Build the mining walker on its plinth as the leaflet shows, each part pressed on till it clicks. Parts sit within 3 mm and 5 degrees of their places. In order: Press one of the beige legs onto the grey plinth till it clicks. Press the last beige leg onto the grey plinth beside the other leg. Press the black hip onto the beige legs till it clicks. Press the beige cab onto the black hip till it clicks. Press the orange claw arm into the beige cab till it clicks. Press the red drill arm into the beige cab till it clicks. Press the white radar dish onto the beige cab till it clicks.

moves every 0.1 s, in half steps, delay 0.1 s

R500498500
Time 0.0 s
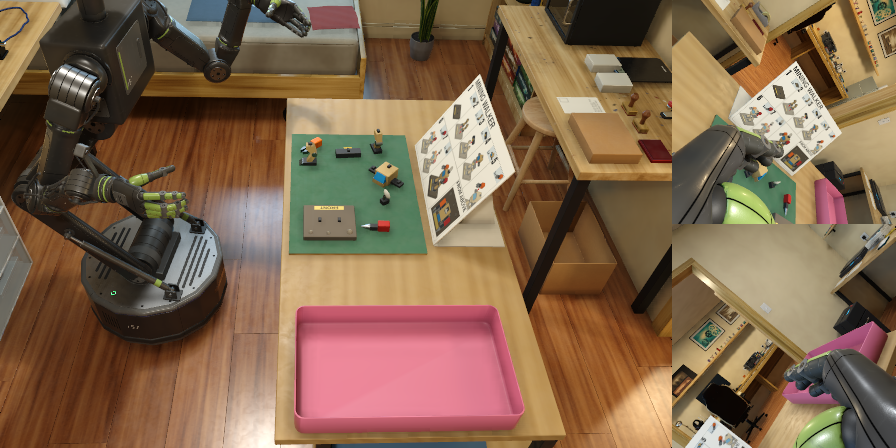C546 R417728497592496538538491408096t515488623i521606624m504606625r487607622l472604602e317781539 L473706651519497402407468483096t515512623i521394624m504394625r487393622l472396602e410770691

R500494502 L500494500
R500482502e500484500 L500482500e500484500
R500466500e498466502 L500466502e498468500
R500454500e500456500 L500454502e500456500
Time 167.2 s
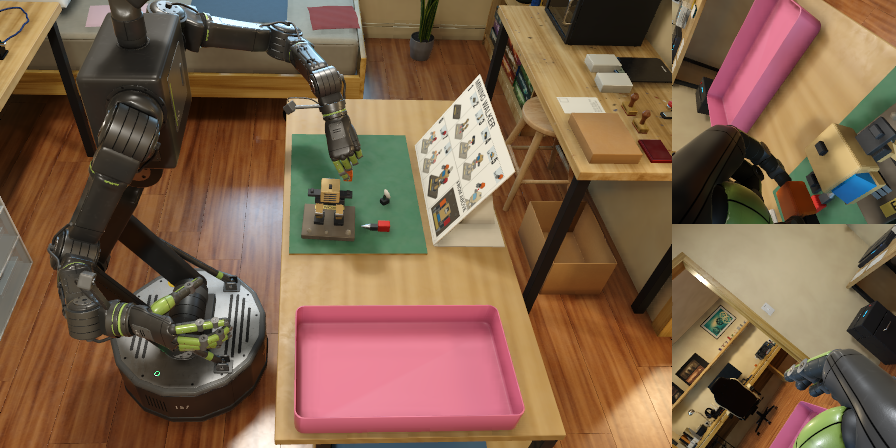C546 R450718408585496552551491415096t515488623i521606624m504606625r487607622l472604602e365753467 L516746533535593511495490599013t513470624i520430625m506455563r490457556l478458551e472708620

L505514480498510500500t505474490i499526491
L500516492498506500500t506482494i497518495m500500499
L498510500t506489497i497512497
Li500512497
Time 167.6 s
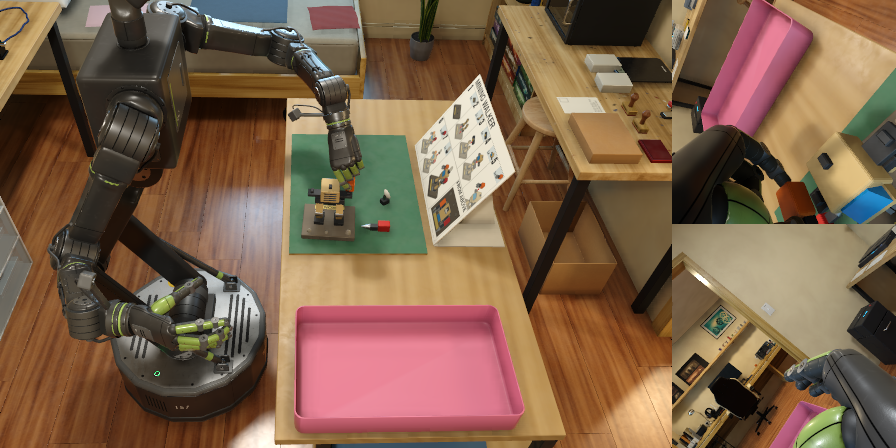C546 R450718408585496552551491415096t515488623i521606624m504606625r487607622l472604602e365753467 L517749530536593508501490600014t514471624i516429625m506455562r490457556l478458551e472710618

Lt502487496
Lt500487496
hold
hold
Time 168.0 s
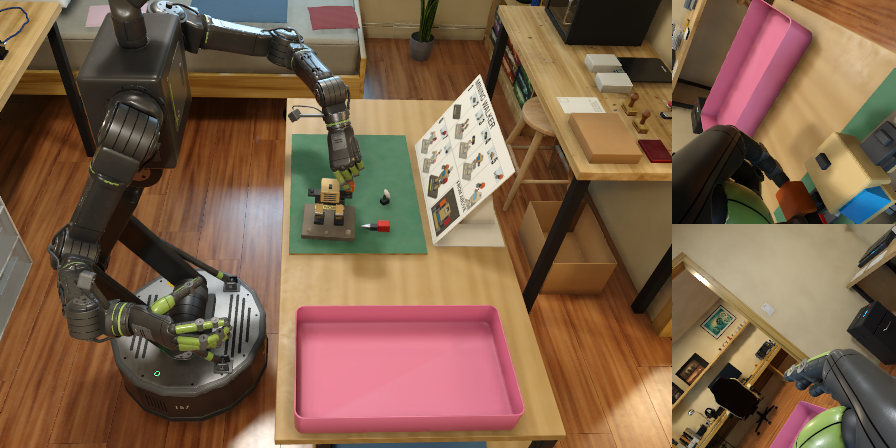C546 R450718408585496552551491415096t515488623i521606624m504606625r487607622l472604602e365753467 L517749530536593508501491600014t516471624i515429625m506455562r490457556l478458551e472710618

L498498504
hold
L498496504
hold
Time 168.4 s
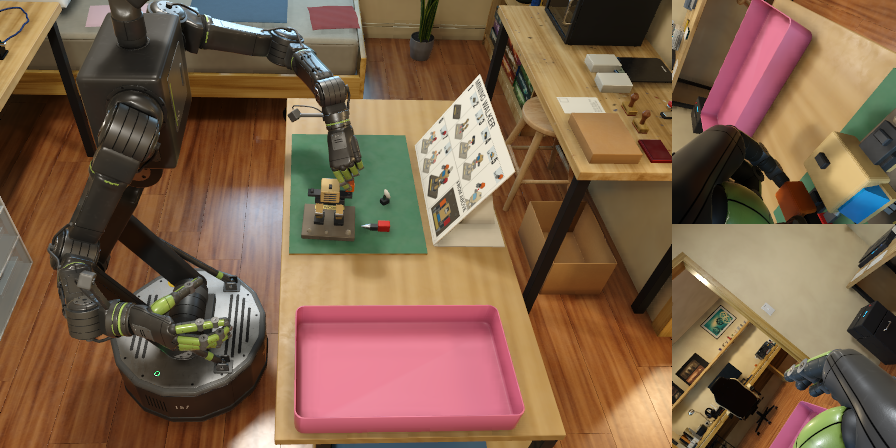C546 R450718408585496552551491415096t515488623i521606624m504606625r487607622l472604602e365753467 L517749530536593508501491600014t516471624i515429625m506455562r490457556l478458551e472710618

hold
hold
L496506502502506498500
L494512502502512494500t500488497m500500501
L496512500
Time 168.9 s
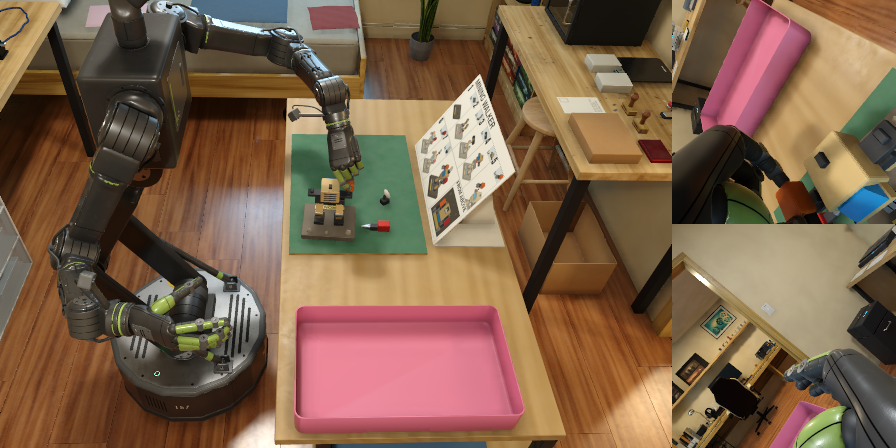C546 R450718408585496552551491415096t515488623i521606624m504606625r487607622l472604602e365753467 L517749530537593508503490599014t516471624i515429625m506455562r490457556l478458551e472710618

L498508502
L498506502
L498506502
L500508502
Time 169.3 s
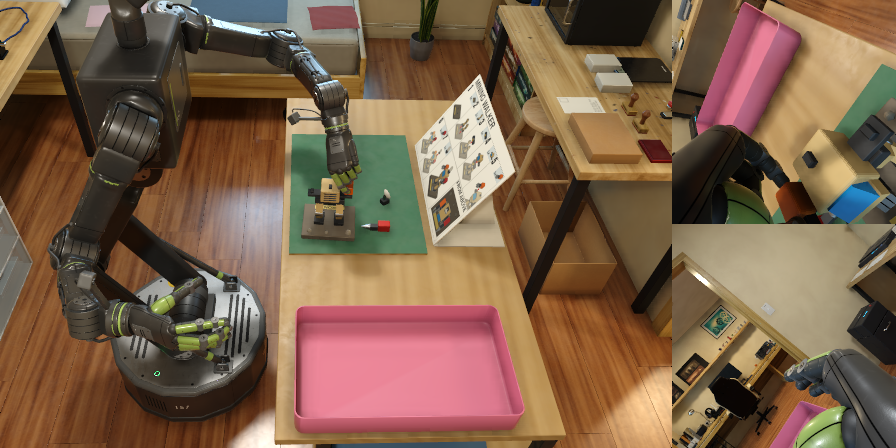C546 R450718408585496552551491415096t515488623i521606624m504606625r487607622l472604602e365753467 L517752530539592507506489599014t515471624i515429625m506455563r490457556l478458551e471712618

L500508502
hold
Lt500485496i502514497
Lt500487496i502512497
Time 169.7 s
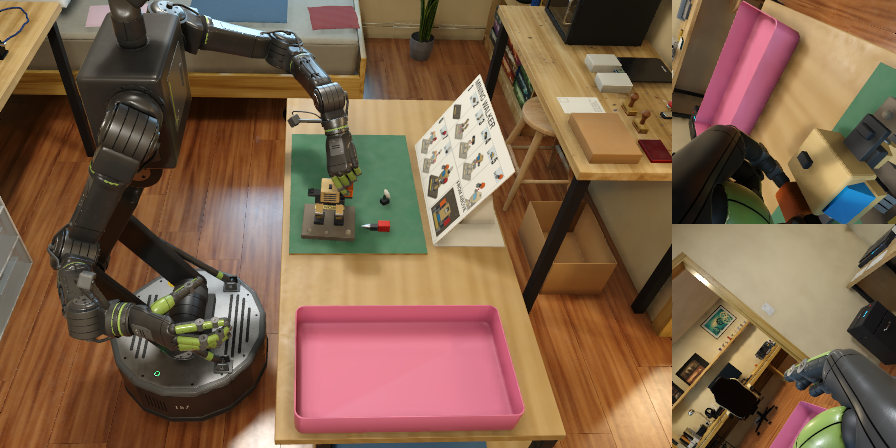C546 R450718408585496552551491415096t515488623i521606624m504606625r487607622l472604602e365753467 L517754530539592507506489599014t515471624i515429625m506455563r490457556l478458551e471712618

hold
L500502502t501481494i502518495
L500510502500498498500t503472490i504528491l500500501
L500518500502494496500t504466486i505533488
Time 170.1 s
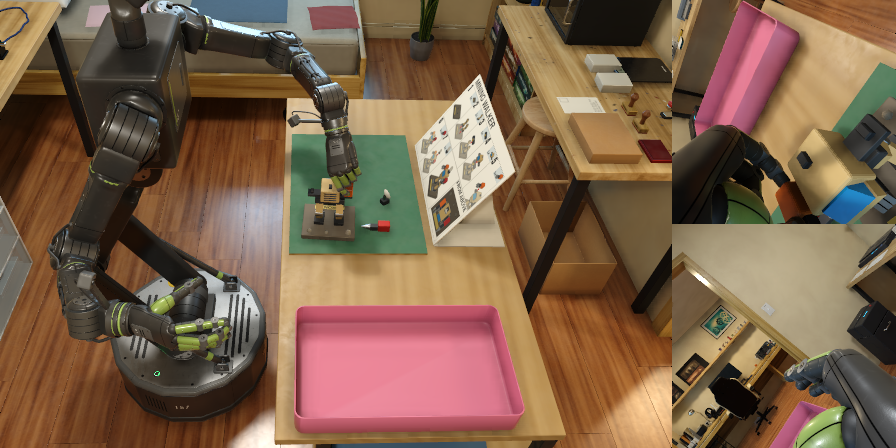C546 R450718408585496552551491415096t515488623i521606624m504606625r487607622l472604602e365753467 L517754530539592507506489599014t514471624i516429625m506455563r490457556l478458551e471712618

L500526500502494498500t505462482i505536484
L504534502t506457478i507538482
L506538502500498502500t508457478l501500500
L506540504i507537483
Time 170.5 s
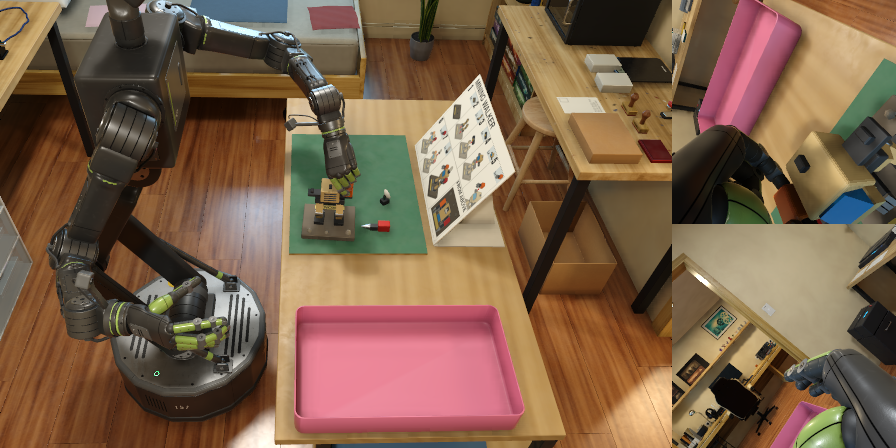C546 R449718408585495552551491415096t515488623i521606624m504606625r487607622l472604602e365753467 L516754530541591509502489599014t512472624i515432624m506455563r490457556l478458551e471713618

L506540504
hold
hold
L506528504502502504500
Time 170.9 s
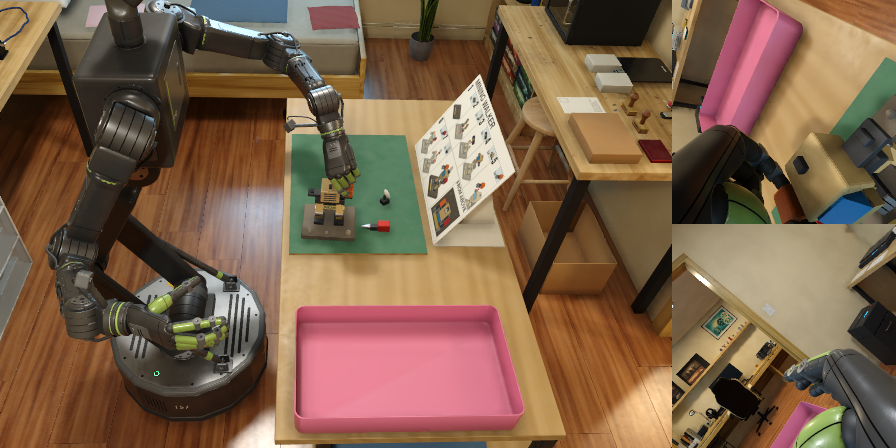C546 R449718408585495552551491415096t515488623i521606624m504606625r487607622l472604602e365753467 L516755530542590510501489599014t511472624i515432624m506455563r490457556l478458551e471714617

L504516504502504504500
L502506504
L500496504498504502500
L498492504
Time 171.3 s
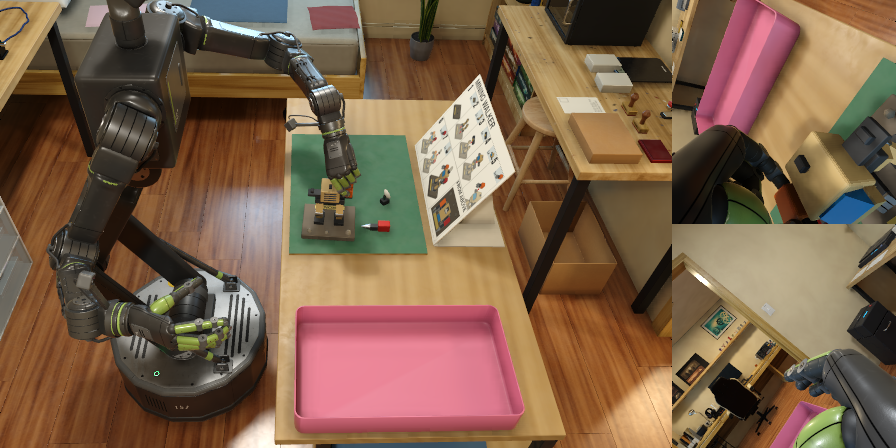C546 R450718408585496552551491415096t515488623i521606624m504606625r487607622l472604602e365753467 L516754530541591510502488599014t512472624i515432624m506455563r490457556l478458551e471713617

L498492504
L498492502t505464484i505532487m500500499l500500499e504490500
Lt505466486i505532488
Lt505462482i505536484
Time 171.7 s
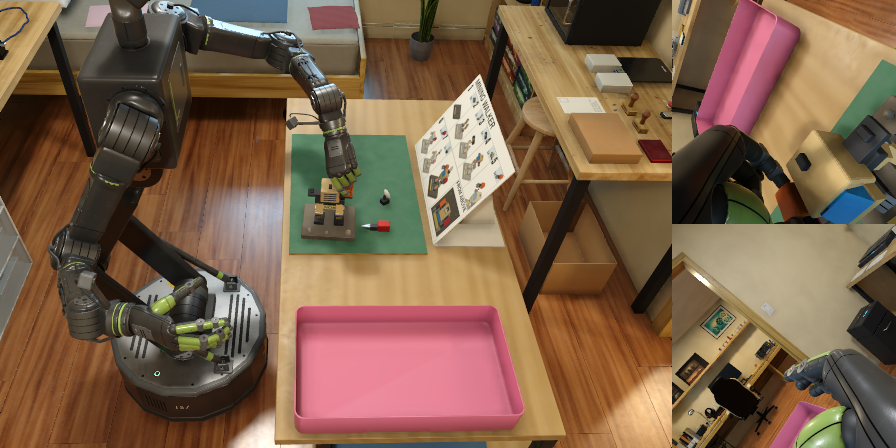C546 R450718408585496552551491415096t515488623i521606624m504606625r487607622l472604602e365753467 L516754530540591509504489599013t514471624i516431624m506455563r490457556l478458551e471712618

Lt506459479i506539481
Lm500500501
L498498502
L498500502t504468486i505531488
Lt501488497i502511498m500500499
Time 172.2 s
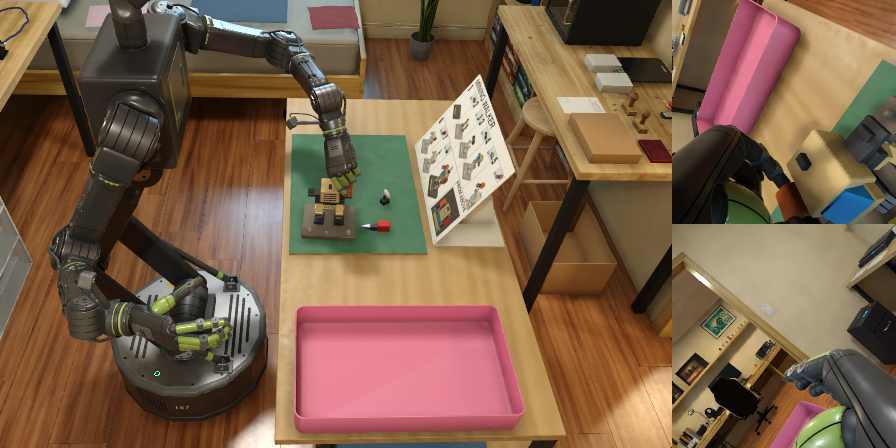C546 R450718408585496552551491415096t515488623i521606624m504606625r487607622l472604602e364753467 L516754530540591508504489599013t514471624i515431624m506455563r490457556l478458550e471712619

Lt500501500i501499500m500500499
Lt501503500i501497500
Lt501504500i501495500
Lt501512500i500491501m500501505r500502503l501502502
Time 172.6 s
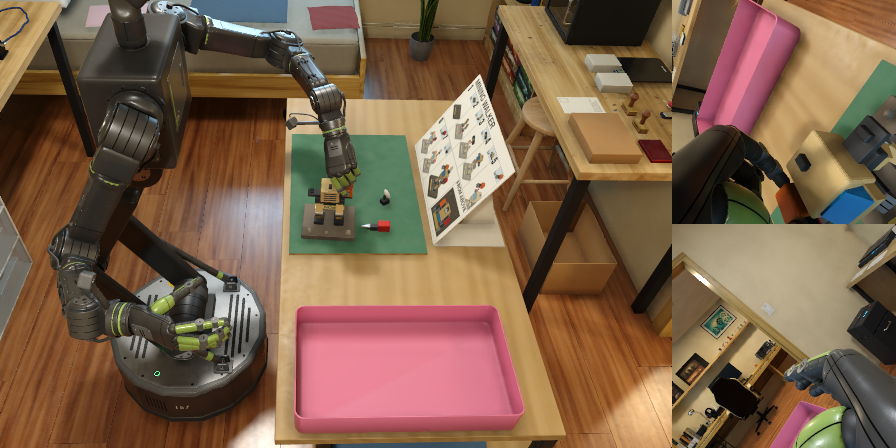C546 R450718408585496552551491415096t515488623i521606624m504606625r487607622l472604602e365753467 L516754530541591509504489599017t513474624i515428625m506455562r490457556l478458550e471712619

Lt501510500i500493501m500501506r500501503l501502505
Lt501506500i499499500m500500506r500502506
L500496502i500503500m500500506r500501503l500501506
L504484502500498502500i500503500m500500505r500500502
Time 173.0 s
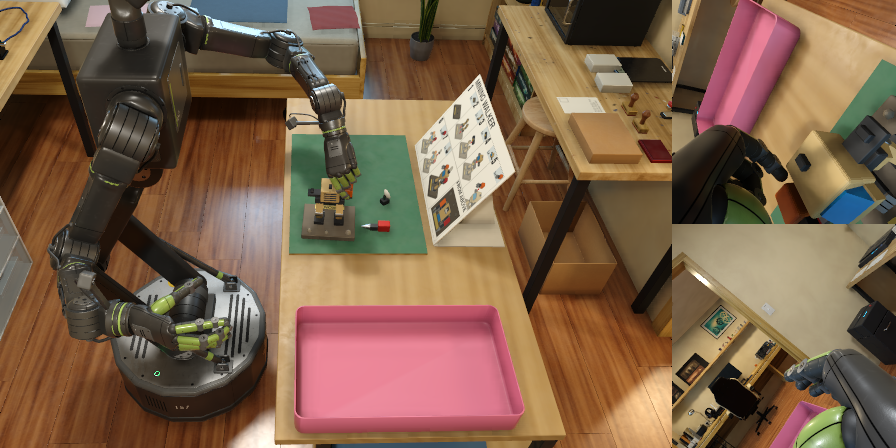C546 R450718408585496552551491415096t515488623i521606624m504606625r487607622l472604602e365753467 L516754530541591509504489599030t515484624i515421625m506456568r490458560l479460554e471712618

L510472502500494504500t500501500i500499500m500501504r500500502l500500503
L520474503500486506500l501500502
L528482505500478510500m500500502r500500502
L534486505500472514500m500500501r500500502
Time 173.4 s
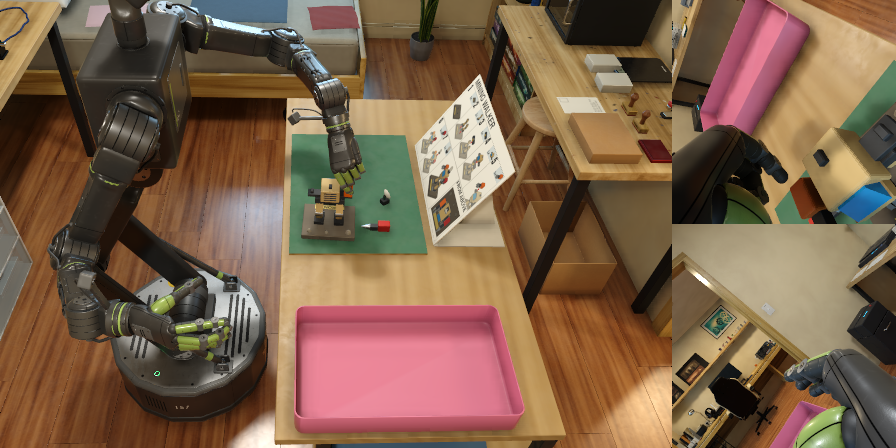C546 R450718408585496552551491415096t515488623i521606624m504606625r487607622l472604602e365753467 L519750530537592511499489599030t515484624i515422625m506456573r490459563l478461559e472710617

L534490505499468516500
L532494505497468516500
L532496505495466516500r500501501
L532496505496466514500
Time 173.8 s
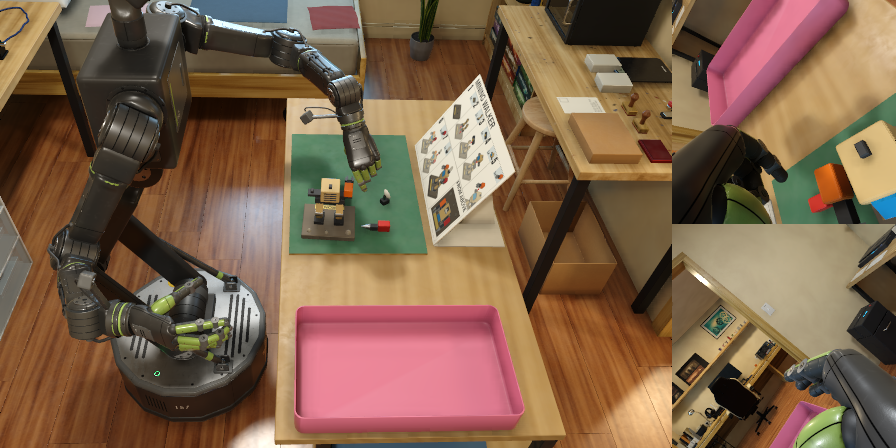C546 R450718408585496552551491415096t515488623i521606624m504606625r487607622l472604602e365753467 L527748531521596517474489596031t515485624i515421625m506456574r490459565l479461560e475707610

L530496507496468514500
L528498507494468514500
L528500507492468514500
L526504507492468512500
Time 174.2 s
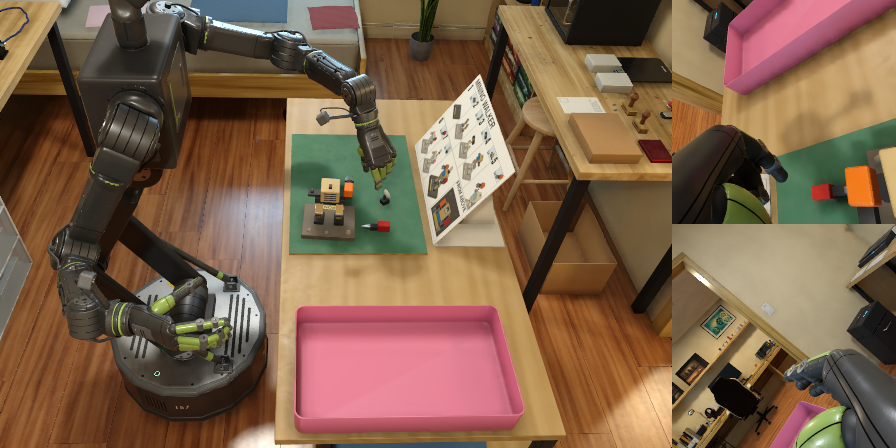C546 R450718408585496552551491415096t515488623i521606624m504606625r487607622l472604602e364753467 L532748532507598516455489589031t515485624i515421625m506456574r490460566l479461560e475707607

L524506507492466512500
L524508505490466512500
L522510505488468512500
L520514507488468510500
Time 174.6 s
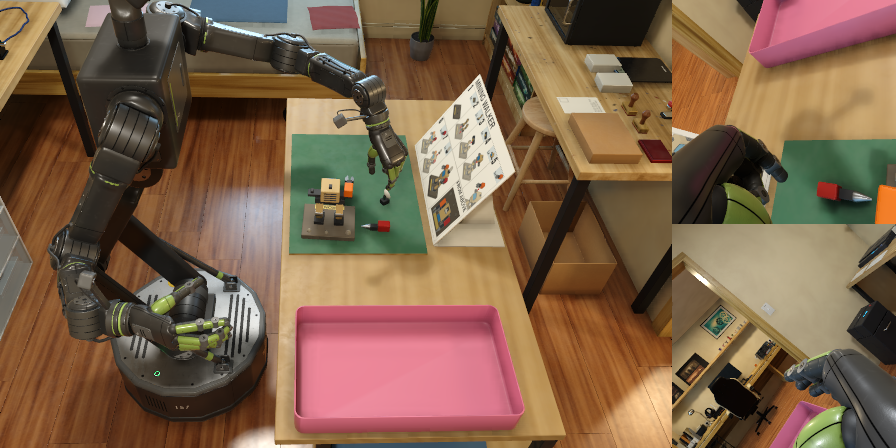C546 R450718408585496552551491415096t515488623i521606624m504606625r487607622l472604602e364753467 L538750533494599509435489575031t515485624i515421625m506456574r490460566l479461560e476707603

L518516509488468510500e500504496
L514518506488468510500
L512520506488468508500
L510522506486468508500
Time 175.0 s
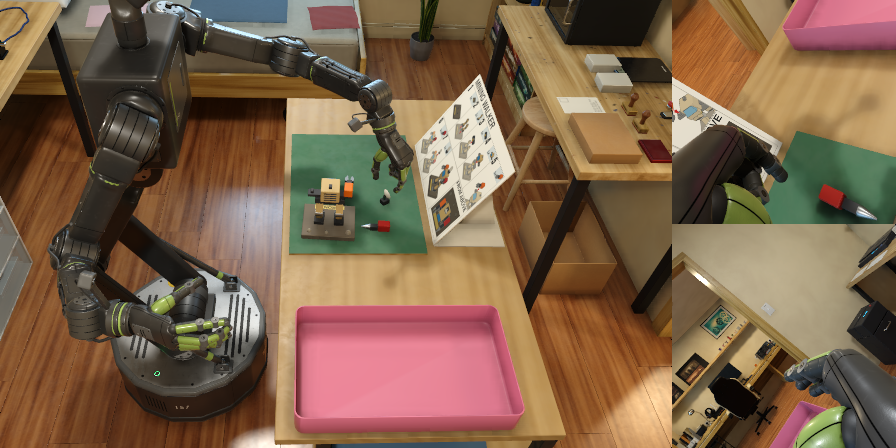C546 R450718408585496552551491415096t515488623i521606624m504606625r487607622l472604602e365753467 L542754533485599497419489558031t515485624i515421625m506456574r490460566l479461560e475709602

L508522506486466508500
L506526506486466506500
L504526506484468503500
L502528506484468503500
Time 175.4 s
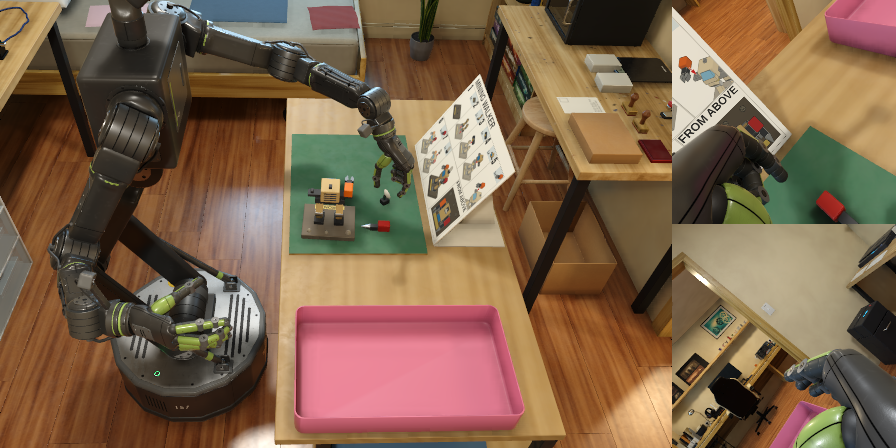C546 R450718408585496552551491415096t515488623i521606624m504606625r487607622l472604602e365753467 L544759534482597482408490537031t515485624i515421625m506456574r490460566l479461560e473713603

L500528506484468503500
L496528504486470504500
L496528504488474502500
L498524504490480500500
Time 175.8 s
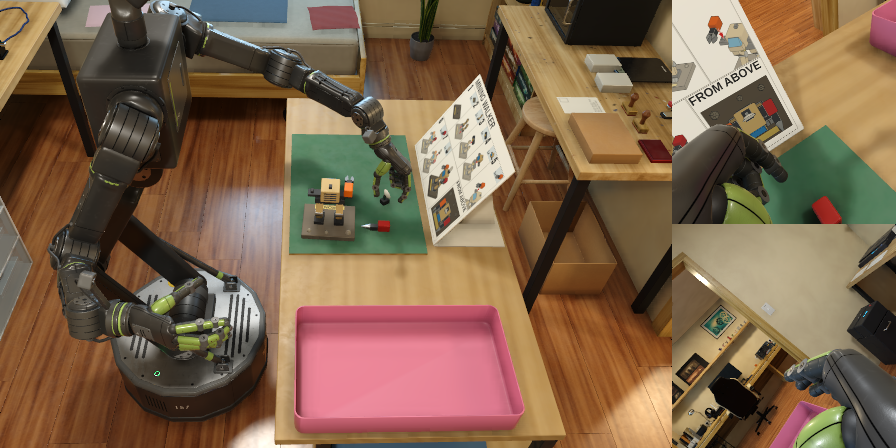C546 R450718408585496552551491415096t515488623i521606624m504606625r487607622l472604602e365753467 L544766534485593467402490515031t515485624i515421625m506456574r490460566l479461560e470720606

L498518504492486500500
L496516502494490500500
L498514502498494500500
hold
